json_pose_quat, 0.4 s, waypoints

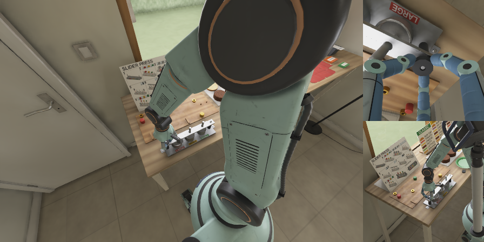R 314 106 94, 2 0 -100, 7 100 0, 26, tips 0 -21 146, 18 10 147, -18 11 146. Base. Head -30 55. Camera 35 174 670, 50 -29 -82, -50 -87 0
{"arm": {"position": [0.314, 0.106, 0.094], "rotation": [0.008, 0.035, 0.999, 0.001], "gripper": 0.026, "thumb": [0.000, -0.021, 0.146], "index": [0.018, 0.010, 0.147], "middle": [-0.018, 0.011, 0.146]}, "base": [0.000, 0.000, 0.000], "head": [-0.524, 0.955]}

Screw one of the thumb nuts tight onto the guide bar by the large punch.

{"arm": {"position": [0.314, 0.105, 0.094], "rotation": [0.006, 0.443, 0.896, 0.000], "gripper": 0.011, "thumb": [0.000, -0.014, 0.143], "index": [0.007, 0.004, 0.142], "middle": [-0.009, 0.002, 0.141]}}
